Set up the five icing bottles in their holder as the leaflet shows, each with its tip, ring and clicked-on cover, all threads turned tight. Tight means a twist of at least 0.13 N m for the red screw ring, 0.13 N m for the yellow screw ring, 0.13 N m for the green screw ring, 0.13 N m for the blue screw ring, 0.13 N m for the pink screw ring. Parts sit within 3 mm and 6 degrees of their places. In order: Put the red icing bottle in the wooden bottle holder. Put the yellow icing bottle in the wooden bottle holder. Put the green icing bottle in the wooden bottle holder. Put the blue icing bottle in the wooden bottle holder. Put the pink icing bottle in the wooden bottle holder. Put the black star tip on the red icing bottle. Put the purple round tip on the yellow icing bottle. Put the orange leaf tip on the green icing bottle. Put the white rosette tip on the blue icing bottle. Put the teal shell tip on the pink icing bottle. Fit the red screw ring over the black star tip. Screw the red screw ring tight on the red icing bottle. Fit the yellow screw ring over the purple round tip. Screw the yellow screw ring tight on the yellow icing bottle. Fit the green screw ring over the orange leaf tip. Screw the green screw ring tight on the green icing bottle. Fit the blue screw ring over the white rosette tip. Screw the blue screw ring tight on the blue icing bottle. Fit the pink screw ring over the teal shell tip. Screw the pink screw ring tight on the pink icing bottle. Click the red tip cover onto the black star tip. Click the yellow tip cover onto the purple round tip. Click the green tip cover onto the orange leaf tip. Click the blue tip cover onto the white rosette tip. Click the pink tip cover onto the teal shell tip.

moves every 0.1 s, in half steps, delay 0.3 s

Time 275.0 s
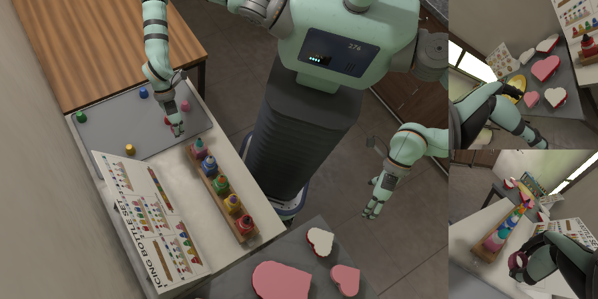C564 R477745391500600501538501408029t513519604i517561605m502561605e465671477 L614723327500600500530500595081t513510603i518411604m503410605e694660346

R535514486498488500500
R518518493498478498500
R506508500500454498500
R502500502500452500500
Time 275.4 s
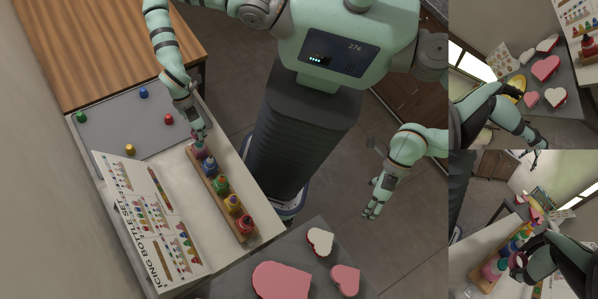C564 R494742384499600501556501417029t512519604i517561605m502561605e462672468 L614723327500600500530500595081t513510603i518411604m503410605e694660346

R502496500500474500500
hold
hold
hold
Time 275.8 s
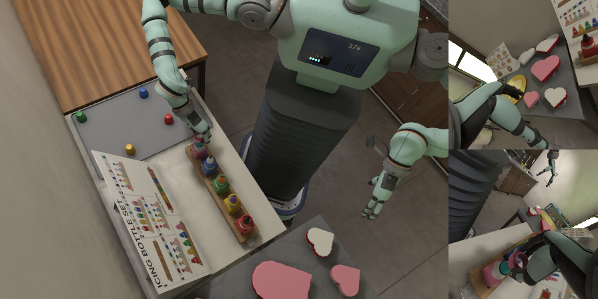C564 R496744383500600500577500436029t512519604i517561605m502561605e462679464 L614723327500600500530500595081t513510603i518411604m503410605e694660346

hold
R500498502
R500500502t501527491
hold
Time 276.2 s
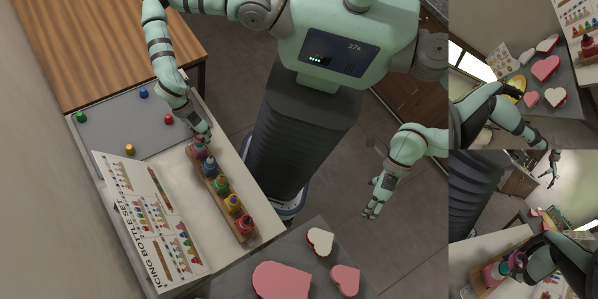C564 R496744383500600500577500437029t512519604i517561605m502561605e462680464 L614723327500600500530500595081t513510603i518411604m503410605e694660346

hold
hold
hold
hold
hold
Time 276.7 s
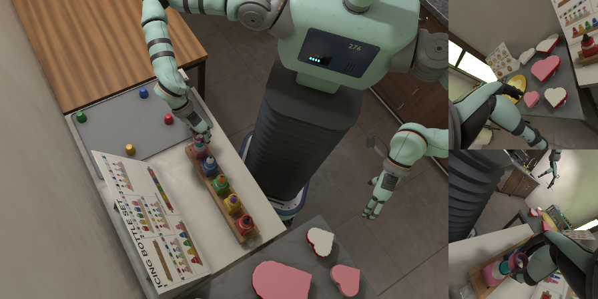C564 R496744383500600500577500437029t511518604i517561605m502561605e462680464 L614723327500600500530500595081t513510603i518411604m503410605e694660346

R502510502
R502524504t504528491
R502530504
R502530502
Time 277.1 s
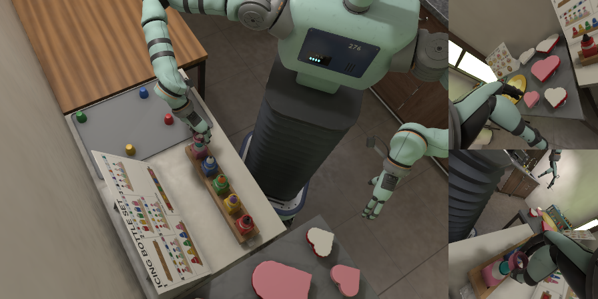C564 R496745383500600500577500437029t510518604i517561605m502561605e462680464 L614723327500600500530500595081t513510603i518411604m503410605e694660346

R502526502
R502520502
R502514502
R500510500
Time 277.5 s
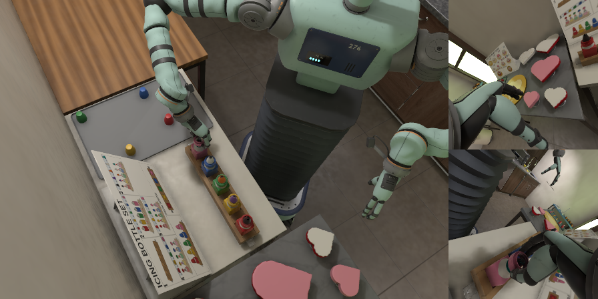C564 R496752383500600500577500437030t510518604i517560605m502561605e463685464 L614723327500600500530500595081t513510603i518411604m503410605e694660346

hold
R502498502
Rt505528490
hold
